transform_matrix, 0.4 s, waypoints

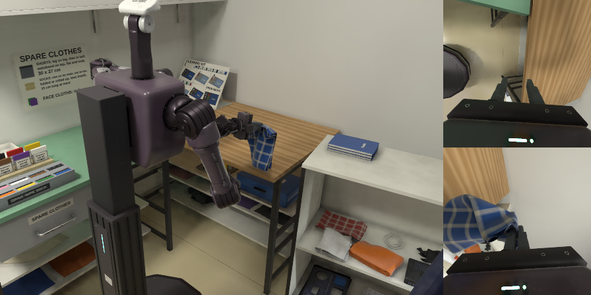R 565 -121 1051, 96 -17 -21, 21 -4 98, 5. L 447 241 970, 42 0 -91, 91 0 42, 41. Base. Camera -672 -985 1661, 68 59 -43, 66 -75 2
right matrix: 0.171 0.208 0.963 0.565 0.985 -0.036 -0.167 -0.121 0.000 0.978 -0.211 1.051; gripper: 0.005
left matrix: -0.003 0.906 0.424 0.447 1.000 0.002 0.004 0.241 0.003 0.424 -0.906 0.970; gripper: 0.041
base: 0.000 0.000 0.000

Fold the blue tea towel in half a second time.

right matrix: 0.172 0.208 0.963 0.565 0.985 -0.036 -0.168 -0.118 -0.001 0.978 -0.211 1.052; gripper: 0.004
left matrix: -0.003 0.906 0.424 0.447 1.000 0.003 0.000 0.244 -0.002 0.424 -0.906 0.970
base: 0.049 0.089 -0.001
